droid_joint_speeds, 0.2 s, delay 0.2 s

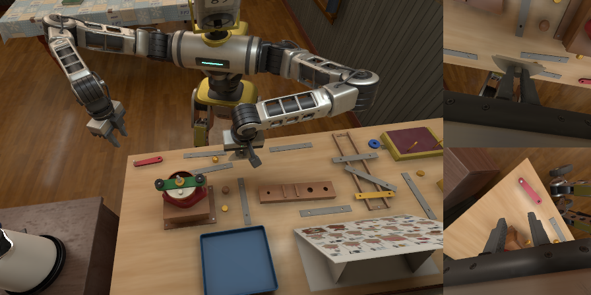R joints 132 54 -124 112 -68 84 143, 398 -250 223, 0 0 -100, -100 7 0, 36. L joints 111 44 -102 111 -63 89 83, 360 147 203, -20 -6 -98, 31 -95 0, 12. Torso joints 383. Base. Camera 776 206 827, -55 -16 -82, -22 97 -4

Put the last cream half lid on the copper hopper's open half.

[0.00, 0.00, 0.00, 0.00, 0.00, 0.00, 0.00, 0.67, -0.03, -0.75, 0.12, -0.88, 0.11, 0.15, -0.04, 1.00, -0.001, 0.000, 0.000, 0.00]
